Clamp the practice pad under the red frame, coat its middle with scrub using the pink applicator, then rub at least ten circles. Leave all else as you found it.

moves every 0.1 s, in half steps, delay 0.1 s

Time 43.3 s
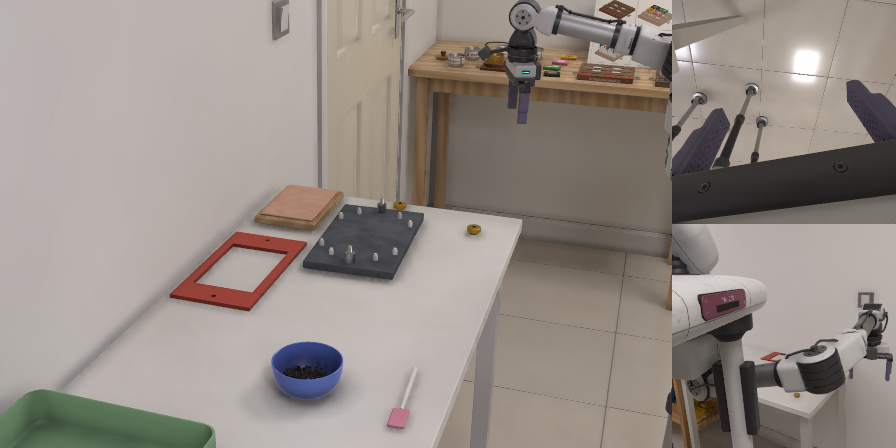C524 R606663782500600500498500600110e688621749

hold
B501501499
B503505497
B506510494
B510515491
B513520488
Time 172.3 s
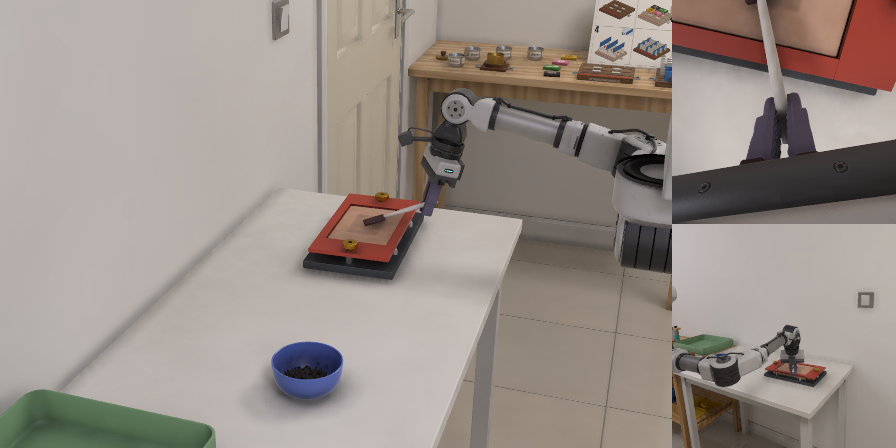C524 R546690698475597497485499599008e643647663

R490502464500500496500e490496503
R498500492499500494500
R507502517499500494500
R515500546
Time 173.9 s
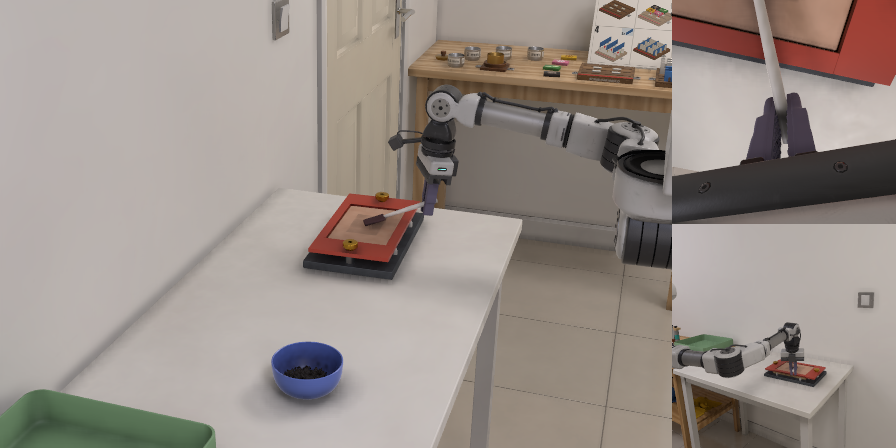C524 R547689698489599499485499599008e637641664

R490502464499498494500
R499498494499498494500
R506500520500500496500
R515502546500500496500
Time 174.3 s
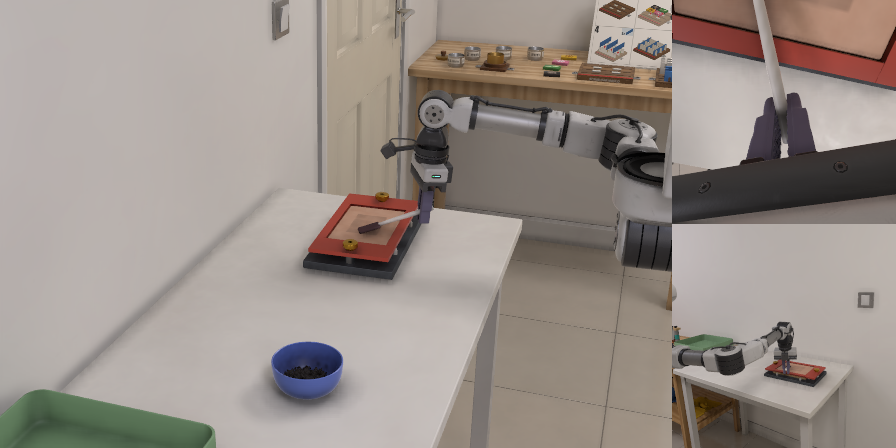C524 R545690690493600499484500599008e635640665

R520500564502500495500
R522500572502502495500
R520500568503500496500e481488503
R517500554502500495500
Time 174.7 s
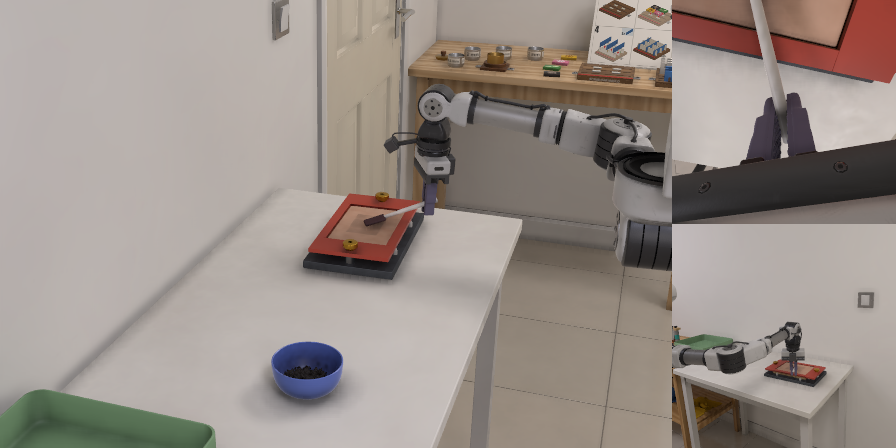C524 R549690702497600499485500599008e633640665

R513498534
R503500505502500495500
R495500482502500495500
R486500456502500495500
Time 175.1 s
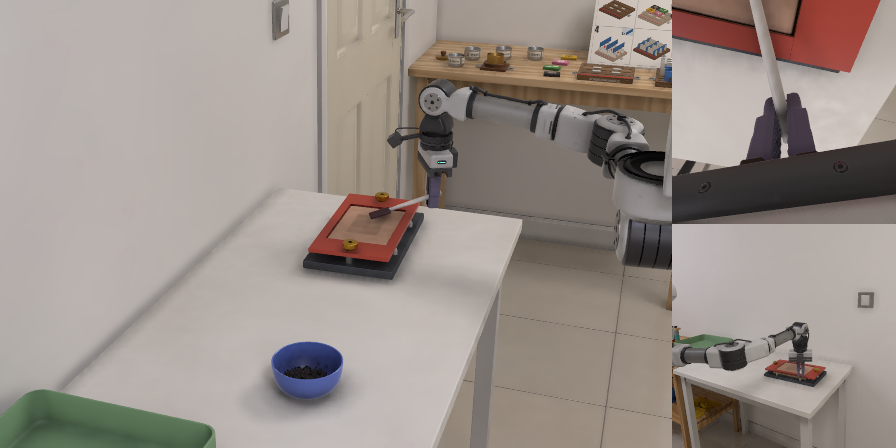C524 R551690710500600500484500599008e630638665

R482500437502500495500
R480500429502500495500e500494500
R481500433500500496500e496490500
R485500447500500496500
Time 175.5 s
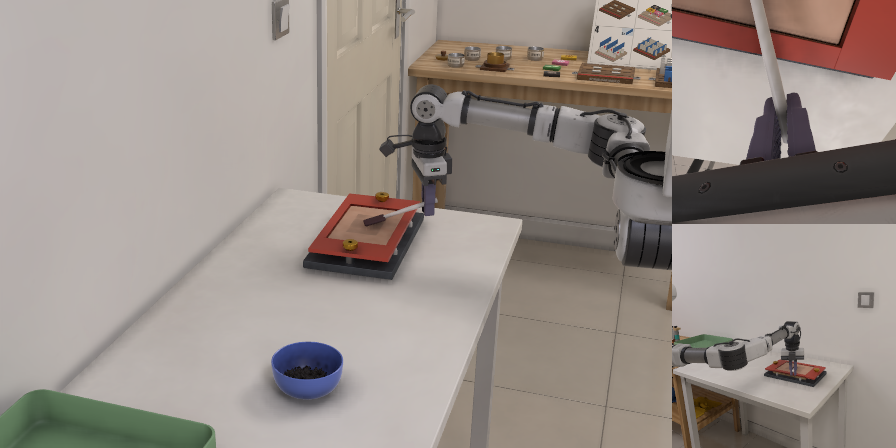C524 R548690698504600502485499599008e630638665

R490502464500500496500
R498502492499500494500
R508500519
R515500546500500496500
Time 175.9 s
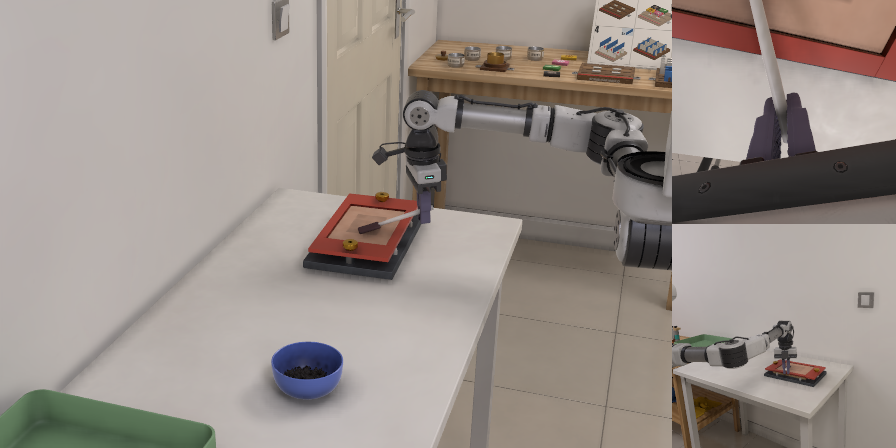C524 R546690690507600502484499599008e629636665

R520500564502500495500
R521500570502500495500e487494500
R522500567502500495500e482488500
R517500554502500495500
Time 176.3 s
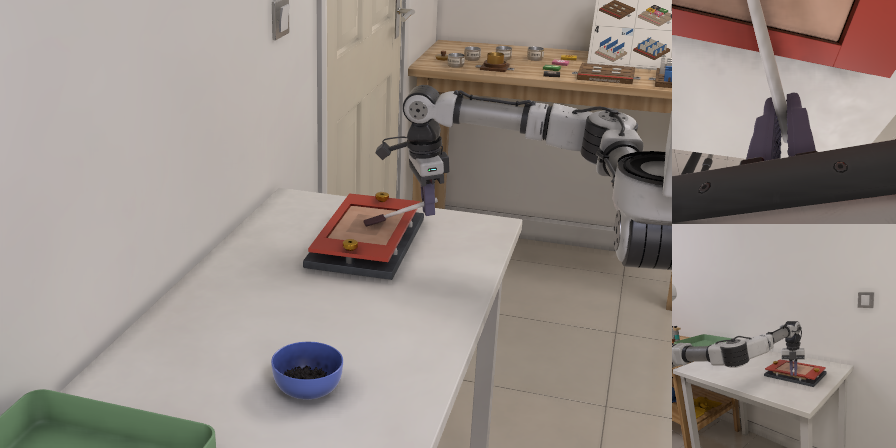C524 R549690702511599502484500599008e626636665

R512500536502500495500
R504498507503500494500
R499500485502500492500
R496500484
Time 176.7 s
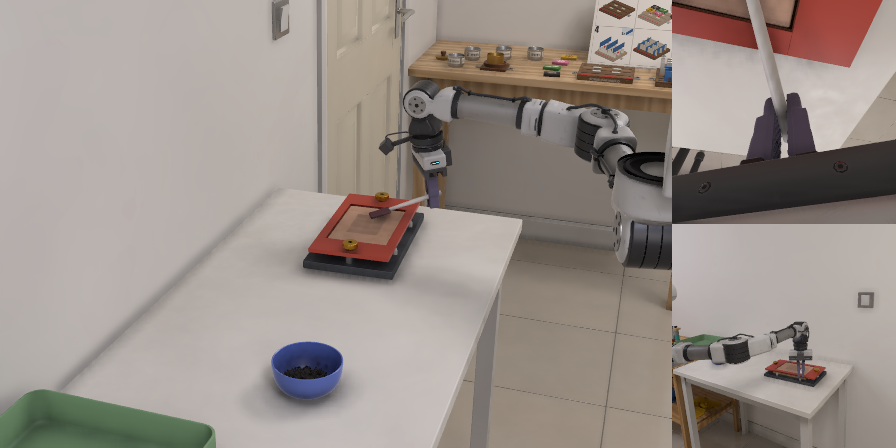C524 R552690710514599503484499599008e623635665

hold
hold
R491500471501500497500
R483500441500500496500
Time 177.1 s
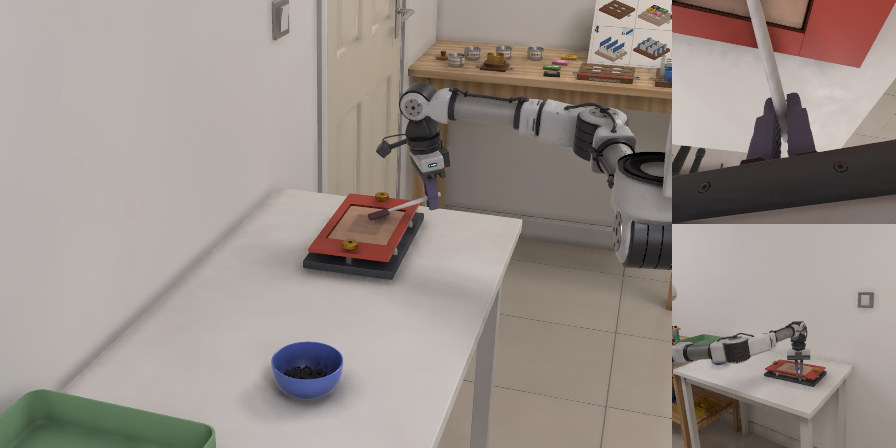C524 R552690708517599503484499599008e623635665

R480500427500500496500e500494500
R480500432500502496500e497492499
R485500447500500496500e490480498
R490502464500500496500e489472497
